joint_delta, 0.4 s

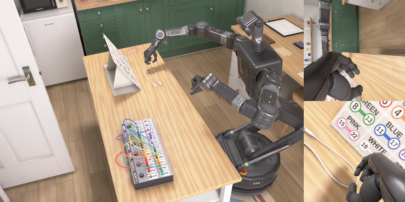R joints 102 56 -95 57 114 -57 -31, 631 -431 55, -3 7 -100, 90 44 0, 8, tips 18 30 106, 18 63 107, 6 43 74, -10 40 66, -21 39 60. L joints 115 64 -90 116 129 -53 -87, 445 127 192, 56 -32 -77, 50 87 0, 24, tips 15 -27 124, 24 -66 125, 6 -66 125, -10 -40 66, -21 -39 60. Torso joints 178. Base. Camera 755 1428 1213, -4 -78 -63, -99 11 -6

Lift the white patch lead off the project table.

R497493501489500501496501t500500500i500500500m500500499r500499500l500500500 L500500500500500500500501t501501501i500499500m500500500r500500499l500500500 B500500500
